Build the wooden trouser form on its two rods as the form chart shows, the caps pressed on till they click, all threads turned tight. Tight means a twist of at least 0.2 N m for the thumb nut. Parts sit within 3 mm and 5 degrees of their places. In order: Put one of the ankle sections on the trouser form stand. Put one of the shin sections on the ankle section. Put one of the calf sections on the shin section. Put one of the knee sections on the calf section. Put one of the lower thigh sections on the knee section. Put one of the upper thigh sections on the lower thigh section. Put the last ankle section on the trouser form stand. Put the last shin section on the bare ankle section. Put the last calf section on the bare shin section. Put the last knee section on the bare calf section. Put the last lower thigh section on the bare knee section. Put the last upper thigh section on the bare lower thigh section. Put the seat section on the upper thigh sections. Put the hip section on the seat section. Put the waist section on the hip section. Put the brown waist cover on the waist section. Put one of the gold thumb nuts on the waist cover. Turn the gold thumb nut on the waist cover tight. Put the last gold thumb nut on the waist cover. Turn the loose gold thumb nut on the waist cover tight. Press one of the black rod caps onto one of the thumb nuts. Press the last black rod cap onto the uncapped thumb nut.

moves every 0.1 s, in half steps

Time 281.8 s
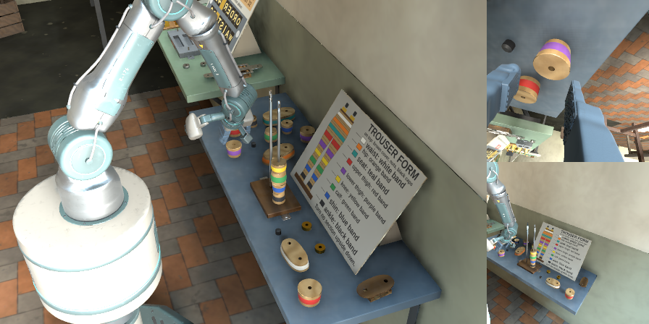C536 R478742606478584549408499461057e453603551

R499500498501500497500
R499498498
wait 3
R499498498
hold
R501498497
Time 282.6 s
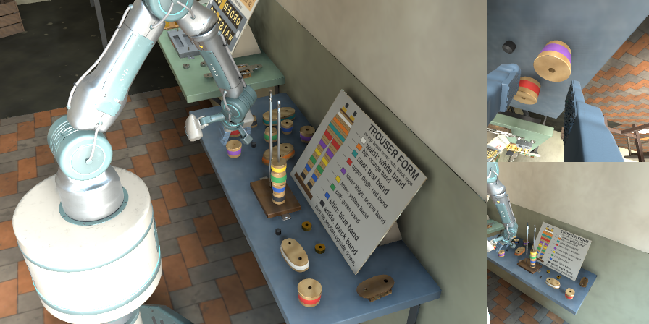C536 R478742606479584550408501461057e453603551

hold
hold
R497498499
R497506499
R496522502
R497534503501500502500
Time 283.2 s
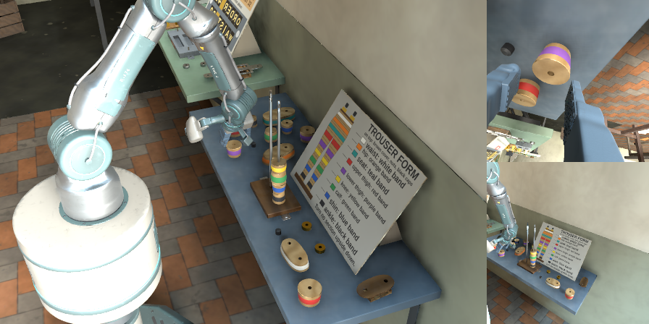C536 R478744606479584550408501461057e455605552

R497540503
R497536503500500500500
R497528503
R498516501
R499506498
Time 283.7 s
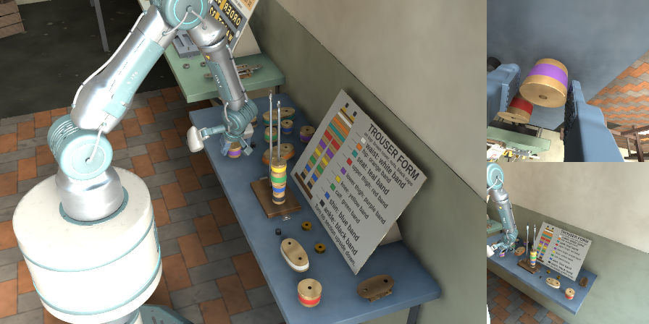C536 R478754607478584550408500460057e460611556

hold
hold
R500498500500500500483
hold
hold
hold
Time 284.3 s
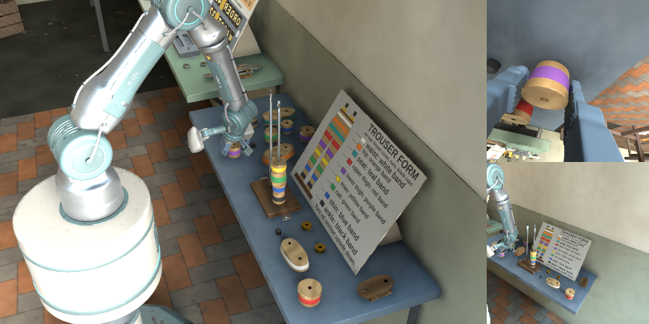C536 R478754607479584550408500461048e460611556

hold
hold
R499482498500500500490
R499458498
R499430492
R500412480
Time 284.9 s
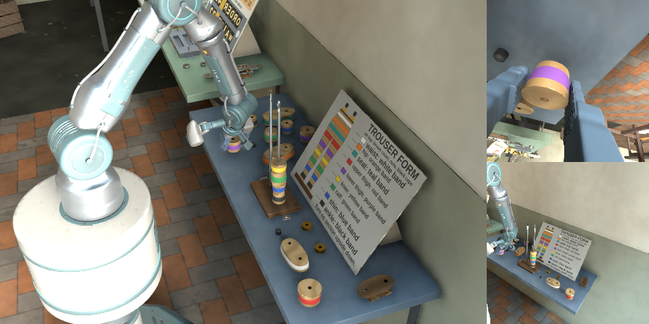C536 R478746607479584550408500461048e456606553

R502404460
R507404436
R508406420
R508406413
R508408413
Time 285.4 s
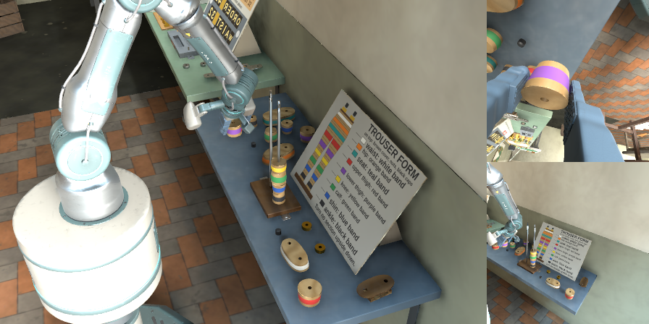C536 R480724593479584550408500461048e440591536

R506408414
R504408415
R506408414
R508408415
R515406417
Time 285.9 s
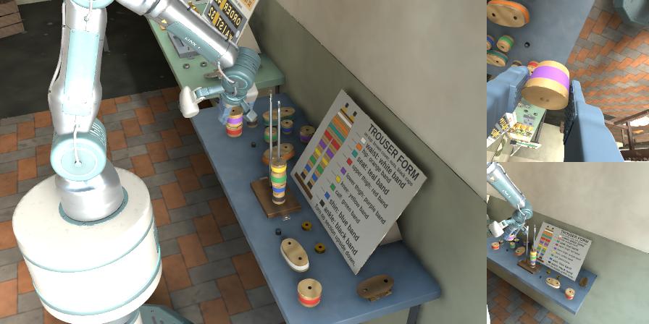C536 R482700570479584550408501461048e422583523

R526406421
R538406424
R547408429
R554408434
R564420447
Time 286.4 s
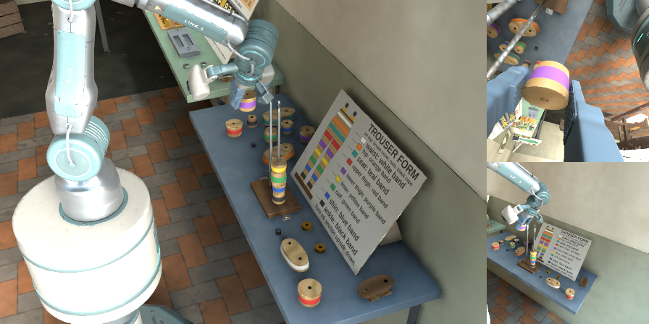C536 R492673549479584550408500461048e418582518

R578440468
R577468492
R567492514502500499500
R546504521
hold
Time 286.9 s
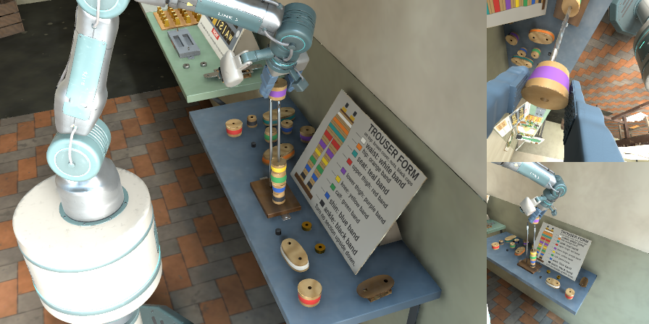C536 R510666546478584550408500460048e432586517

hold
R496496502
hold
hold
hold
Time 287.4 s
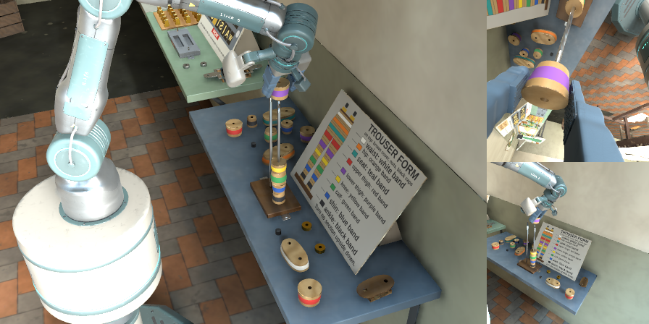C536 R511666547479584550408500461048e432587517

R496498502
hold
R497498503
hold
R498498501
hold
R497504497
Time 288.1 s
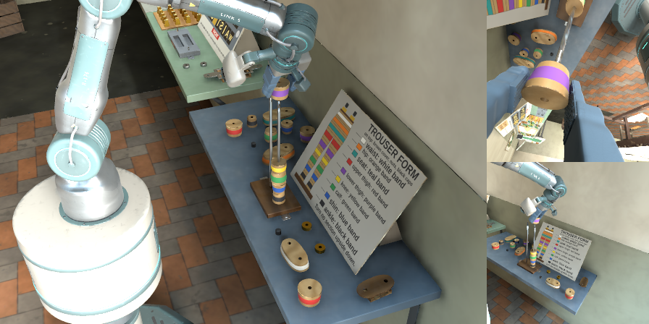C536 R511666547479584550408500461048e432587517

R497512497
R497520497
R497524499
R496538502
R496556502500500500500
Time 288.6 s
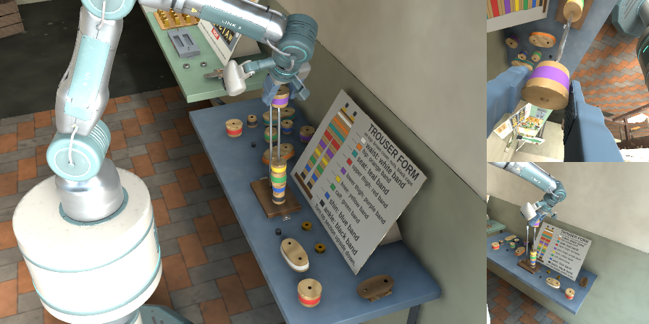C536 R511671547479584551408500461048e434587517

R496580502
R498596501
R498604501
R498604501
R498602501
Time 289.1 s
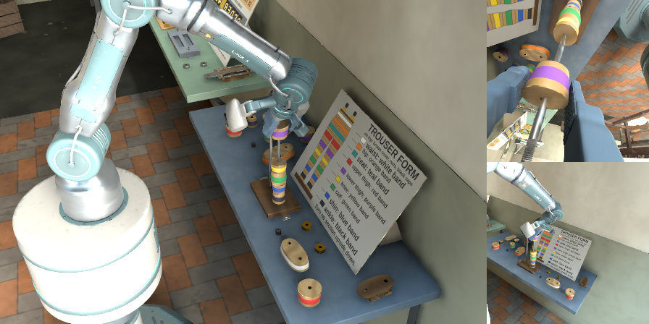C536 R510698547478583551408500460048e444592517

R498596501
R498574501
R497550499
R497524499
hold
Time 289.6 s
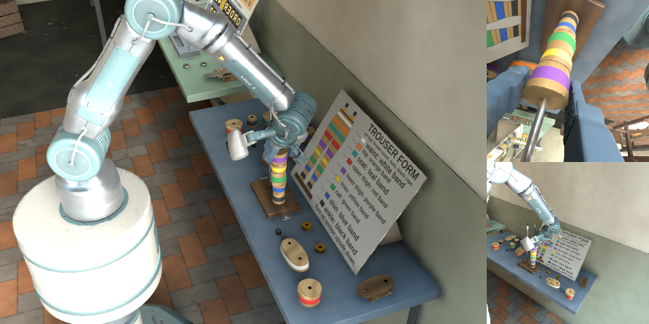C536 R510716547478583551408500461048e454597516

hold
hold
R498498501500500500510
R498498501500500500509
hold
hold
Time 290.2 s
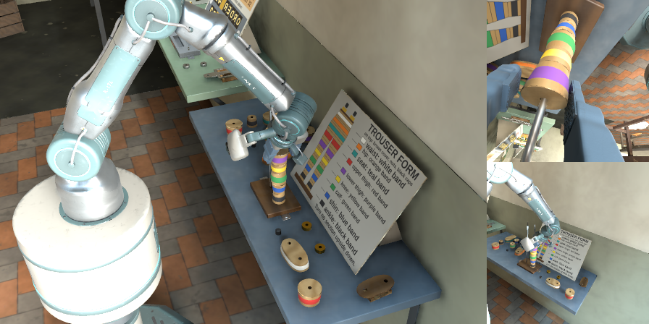C536 R510716546478583551408500461057e454597516

R500486496
R505462482
R512438458
R518426431
R520450408
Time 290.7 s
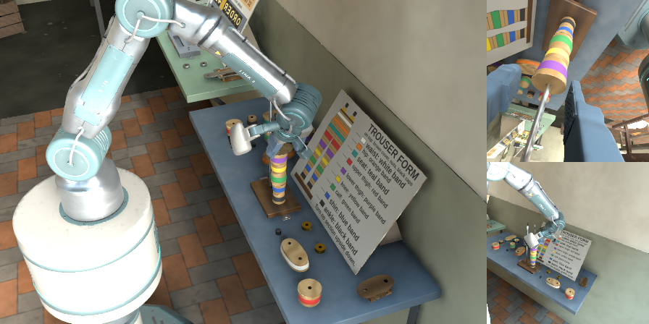C536 R513705538479584551408500461057e450595513

R518496392
R516534383500500500503
R513548382
R511550381
R511550381
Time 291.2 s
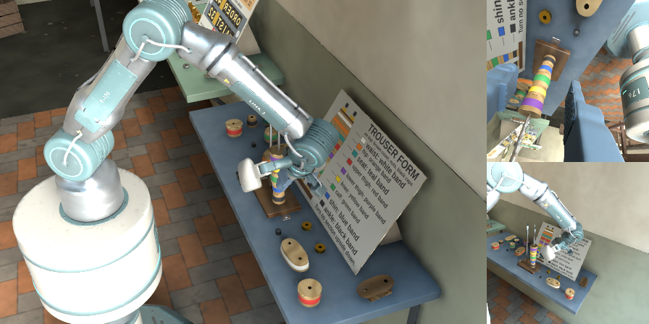C536 R518712508479583551408501461060e457602499

R511552381
R513552382
R512552383
R512552383497500499503
R510556389
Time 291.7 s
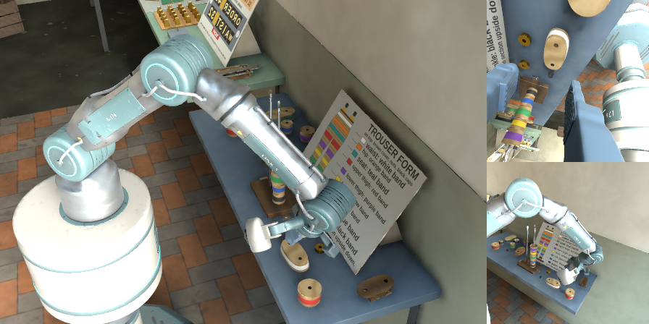C536 R521724480479583551408501461060e466617481

R510562399
R508568429
R501568467
R497552493
R496524502
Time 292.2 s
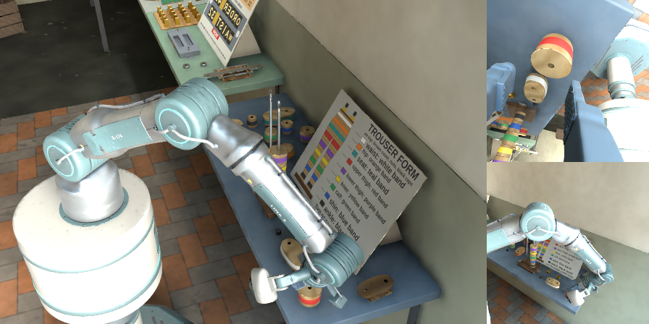C536 R523742462479583551408501461063e471631470

hold
hold
hold
R498498501
R498506501
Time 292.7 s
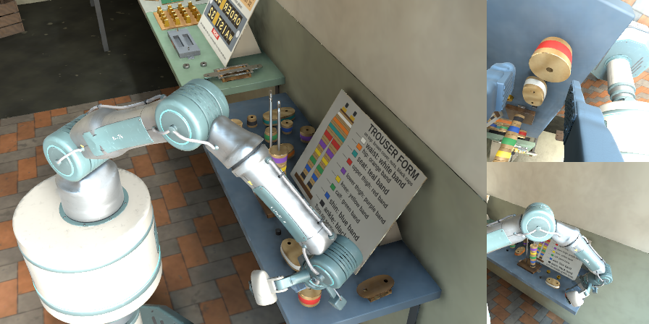C536 R523743462479584550408501461063e471631470

R497522503
R496534506
R497540508
R496536506
R497528503
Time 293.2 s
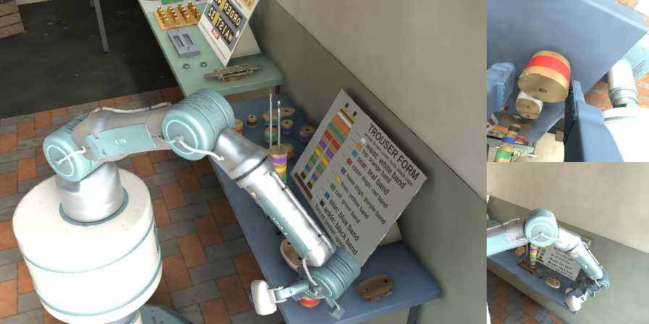C536 R523752463479584551408500461063e474636469

R497516503
hold
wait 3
R498498501
R498498501500500500483
hold
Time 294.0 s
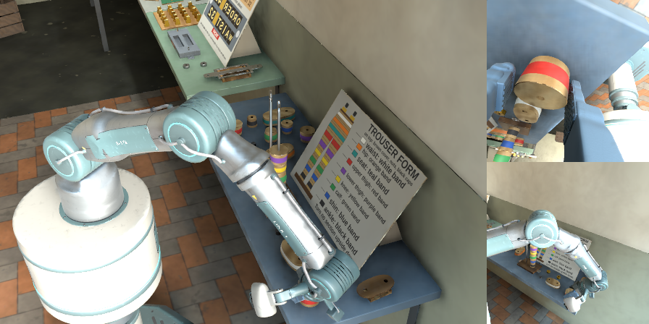C536 R523754463479584551408501461063e474637469

hold
hold
hold
hold
R498492501
R498470501
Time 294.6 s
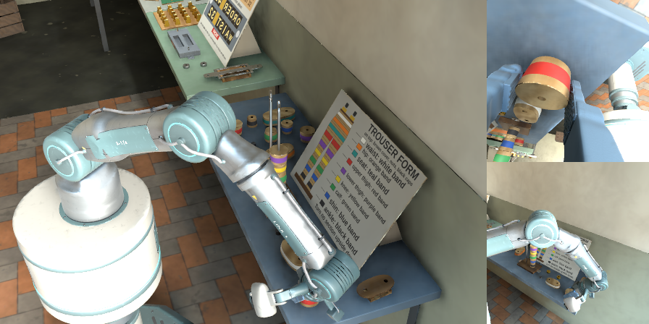C536 R523754463479584551408500461055e474637469

R497444503
R495420513499498498500
R493406529
R492400552500496500500
R490402572501494502500
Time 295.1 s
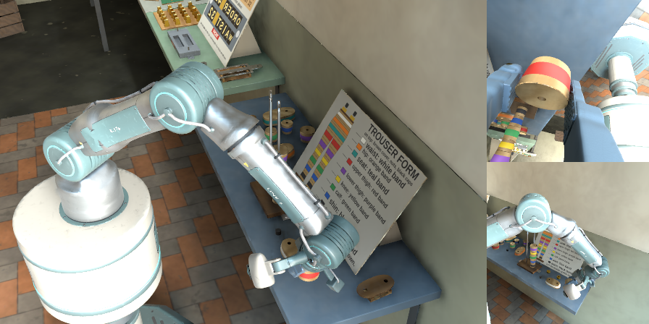C536 R522734469479584550409501459055e469623476

R489406584501494502500
R486404587503494501500
R485404585503494501500
R488404586503494501500
R488404586503494501500
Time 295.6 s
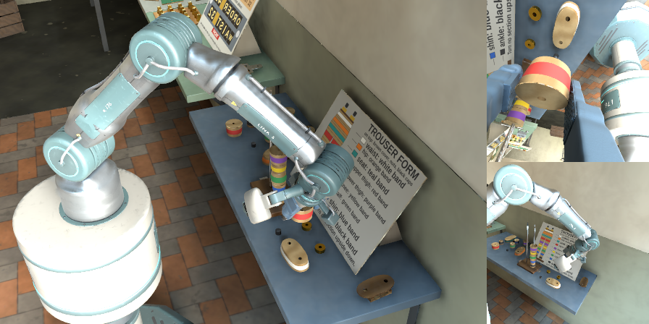C536 R520712489476584548411500455055e459606492

R486404587502492499500
R486404587502494499500
R487404589503494501500
R488406586503494501500
R488406586503494501500
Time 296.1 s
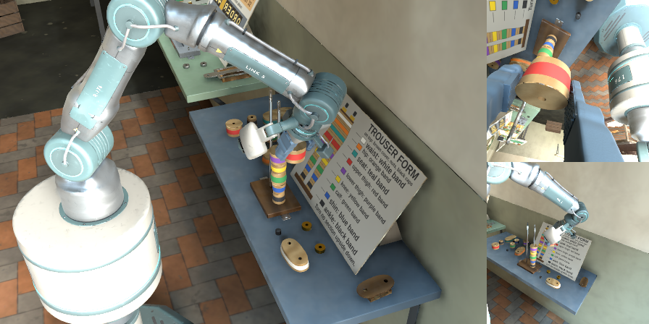C536 R517685514473584547414501449055e448595505

R488406586503494501500
R486410587503494501500
R481430591
R475452592502496499500
R474480579
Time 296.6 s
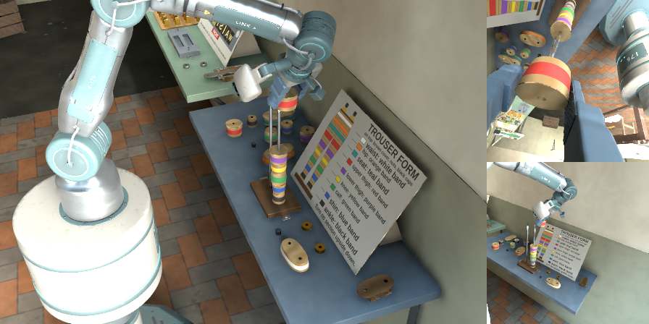C536 R513666537471584546416501445055e439589515

R477498563
R485504535
hold
hold
hold
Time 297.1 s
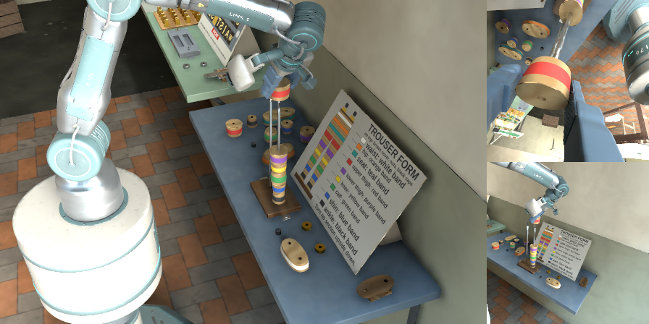C536 R510666545470584546416501445055e436588517

hold
hold
R498506501
R498514501501500502500
R498520501
R497524499
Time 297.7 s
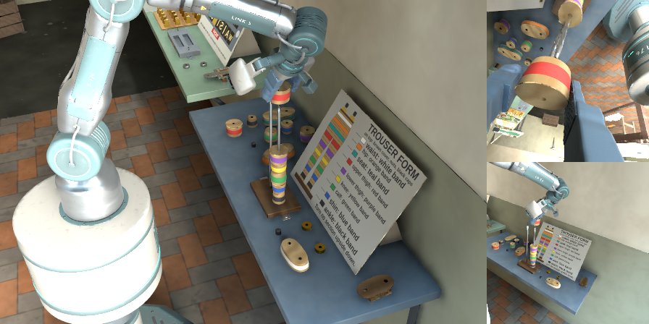C536 R510669545470583547416500445055e438589517

R496540500
R498562501
R499584503
R498600501
R498606501
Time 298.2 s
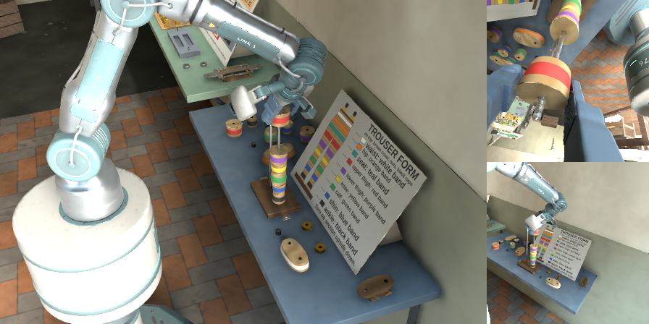C536 R510687545469583547416500445055e444592517

R498602501
R498580501
R498554501
R498524501
hold
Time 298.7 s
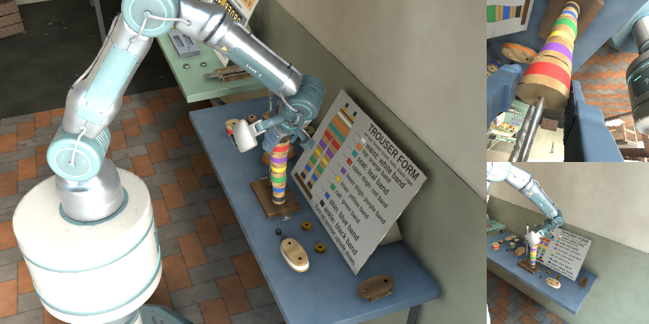C536 R510706545470583547416500445055e452596517

R498498501
hold
R498498501500500500510
R498498501500500500508
hold
hold
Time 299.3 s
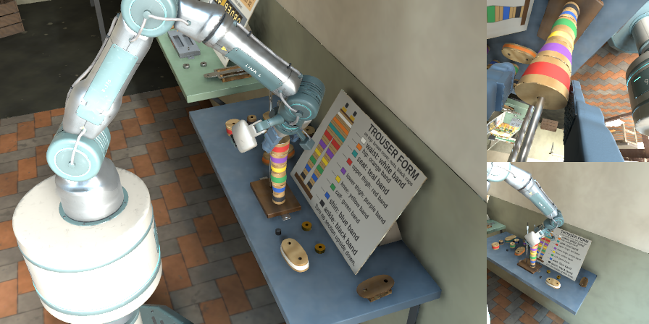C536 R510706545470583547416501445063e452596517

R500494500
R504474489
R512446477
R516414471500502496500
R513396479502504490497
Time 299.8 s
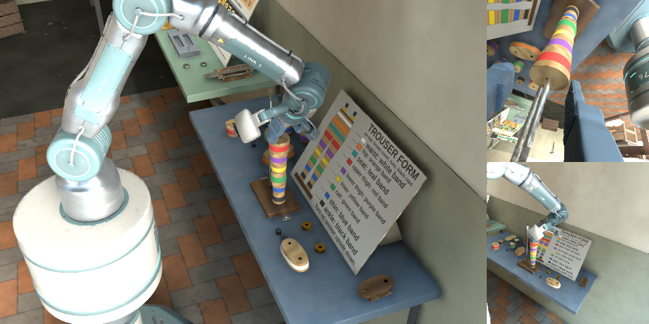C536 R512697541471583547416501446063e448594515

R491398519505506476500
R466418567503508463495
R452438600497506453500
R456458609490506452500
R468488610482504453500
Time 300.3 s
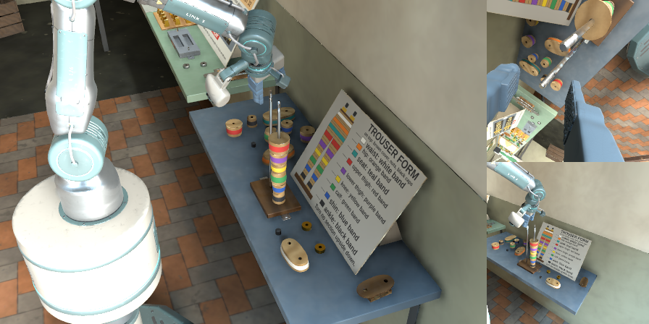C536 R505677561506589545419530450058e417582520

R476518609477500458495
R485548605474496466500
R493570597473496473500
R501586591472492477500
R503592586472488482497
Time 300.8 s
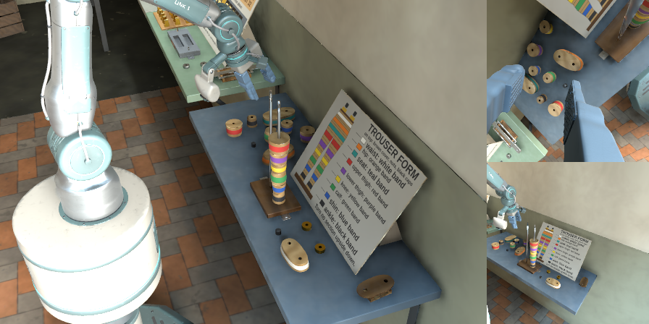C536 R503693586529593522431537438050e413582528

R503592586473482484500
R502590589474476481500
R499584592473468479500
R497578597472462477496
R495574603471456474500
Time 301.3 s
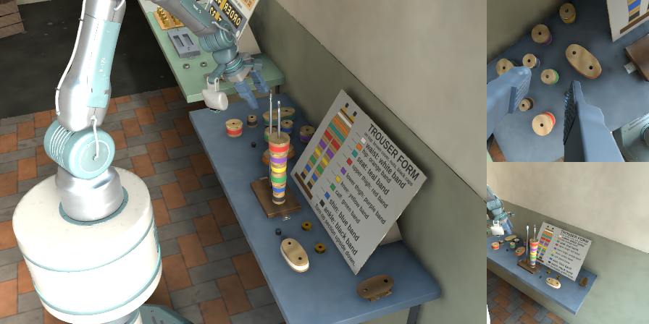C536 R503713608540591509453529417046e428591551

R495568607468450473500
R494562610467444469500
R494558610465442465497
R492558606464444463500
R495560592469450465500
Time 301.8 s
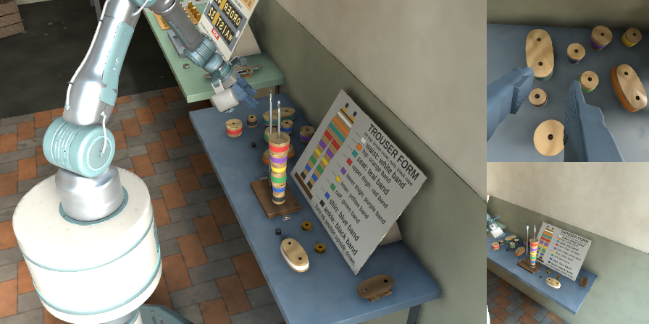C536 R501732639562578506508501400043e432607578

R499564557481468478500
R503560523493486490500
R505538502
hold
hold
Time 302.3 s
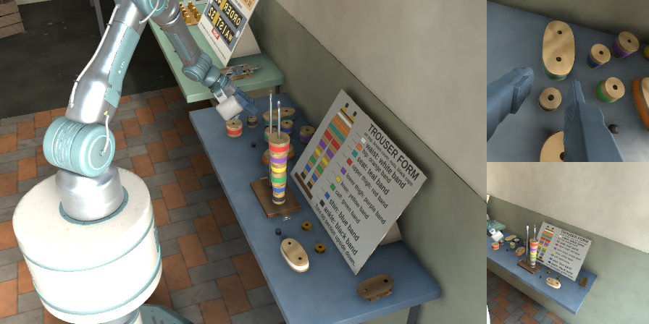C536 R502743644567574508518495402043e433617588

hold
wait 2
R500496496
R499496494
hold
hold
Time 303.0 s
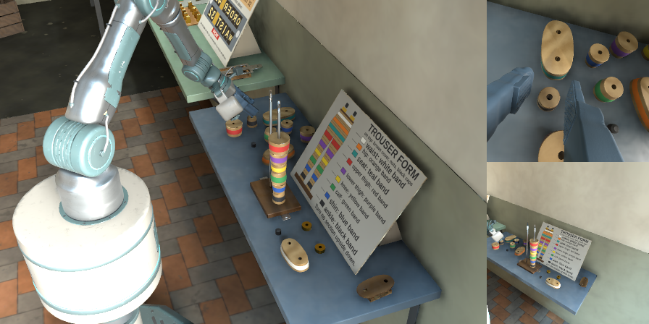C536 R502742644567574509518495402043e433617588

hold
R504512498499500498500
R505528498
R506538499
R504538500
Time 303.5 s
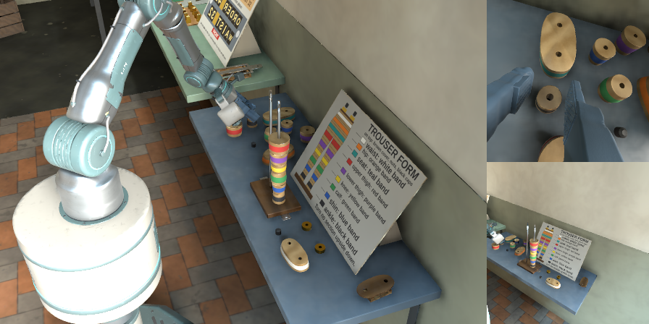C536 R503748644567573508518494402043e435621591

R502530499
R502522499
R502508499
R499502498
hold
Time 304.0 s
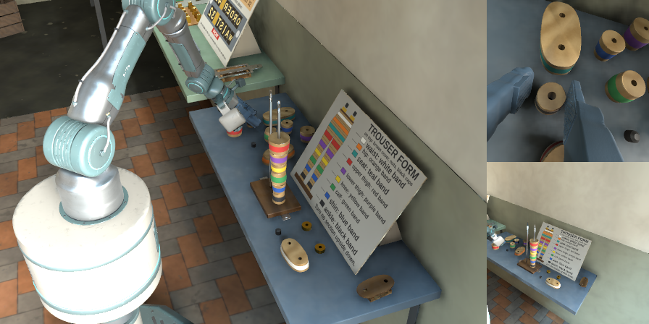C536 R504753644567573508518494402043e437625593

hold
hold
hold
R499496498500500500483
hold
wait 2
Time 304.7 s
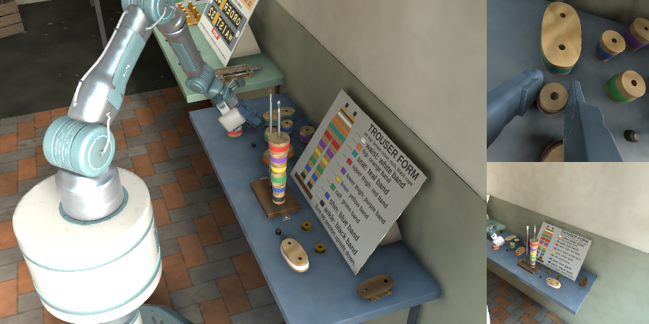C536 R504753644567573508518494402032e436625593

R498484496
R498458496500500500492
R500430489502504499500
R502412475500512500500
R505406452500524500500
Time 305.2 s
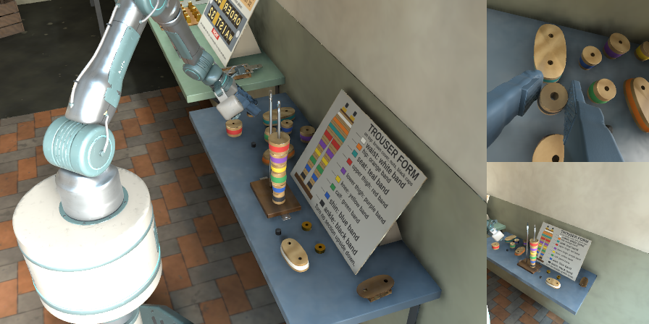C536 R504741642568573506515494401032e434616587

R506406430500540500500
R508406413500550500500
R506408405498554501500
R506408401498554501500
R506408401498554501500
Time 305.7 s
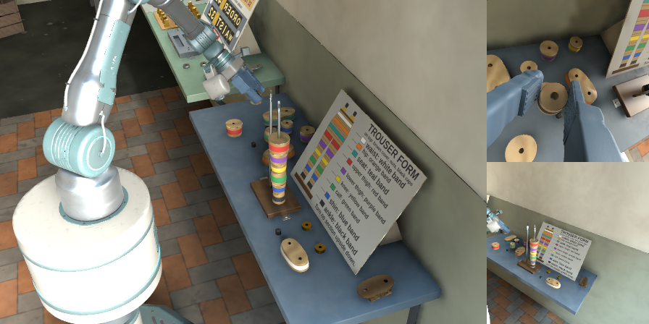C536 R506717621564574479474495404032e430603574

R505408402497556499500
R505408402497556499500
R503408403497556499500
R505406402500556500500
R503406403498556501500
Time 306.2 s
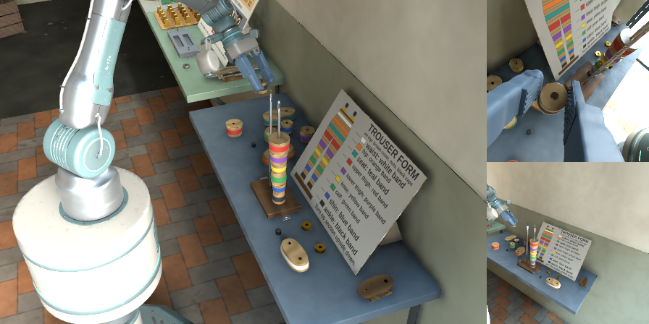C536 R507691594544574449428495431032e429596562

R503406403498556501500
R502408405497556499500
R502408405497554499500
R503416403497550499500
R504430400497544499500
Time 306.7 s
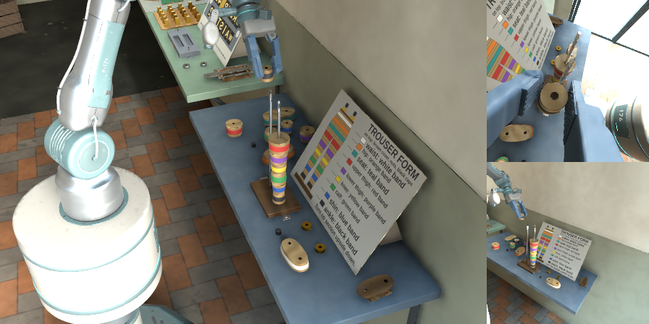C536 R508669570516574434405494470032e431592551

R505454408497532499500
R505484421498518501500
R504500446
R501502473
hold
